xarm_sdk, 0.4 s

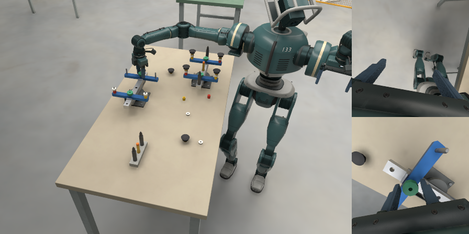R 349 -673 116, 0 -1 -100, 46 89 -1, 46. L 289 300 344, 0 0 -100, 0 -100 0, 110. Base. Camera 1501 198 1065, -65 -36 -67, -49 87 1
right.set_servo_cartesian([349.0, -673.2, 116.0, -179.2, 0.1, 152.8])
right.set_gripper_position(354)
left.set_servo_cartesian([289.2, 299.9, 343.6, 180.0, 0.0, 0.0])
left.set_gripper_position(850)
base.move(0.0, 0.0, 0.0)

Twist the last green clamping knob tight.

right.set_servo_cartesian([349.0, -673.2, 116.0, -179.1, -0.2, 202.0])
